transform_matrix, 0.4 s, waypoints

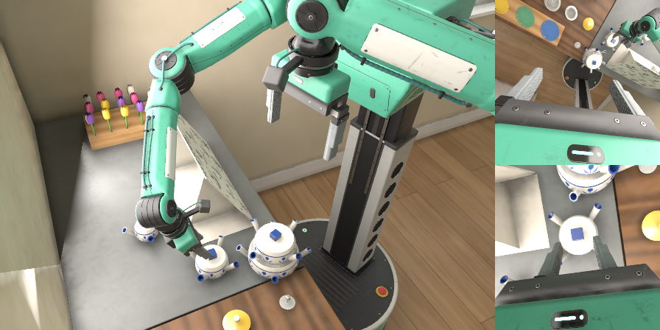R 580 -62 910, -45 15 -88, 31 95 1, 50. L 541 180 1419, 1 -1 -100, 0 -100 1, 110. Base. Camera 980 517 1862, -50 -52 -69, -73 68 2
right matrix: -0.839 0.310 -0.448 0.580 0.269 0.951 0.153 -0.062 0.473 0.008 -0.881 0.910; gripper: 0.050
left matrix: 1.000 -0.001 0.006 0.541 -0.001 -1.000 -0.007 0.180 0.006 0.007 -1.000 1.419; gripper: 0.110
base: 0.000 0.000 0.000

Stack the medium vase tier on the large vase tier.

right matrix: -0.838 0.310 -0.448 0.557 0.270 0.951 0.153 -0.055 0.473 0.007 -0.881 0.865
left matrix: 1.000 -0.001 0.007 0.541 -0.001 -1.000 -0.006 0.180 0.007 0.006 -1.000 1.419
